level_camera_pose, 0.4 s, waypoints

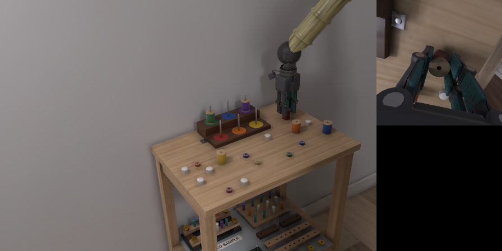R 329 730 1333, 0 100 0, 88 0 47, 30. Base. Camera 776, -4 50 86, 100 8 0
R582682583500600500588500547030 B500500500

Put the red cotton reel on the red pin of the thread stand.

R577667581500600500588500547025
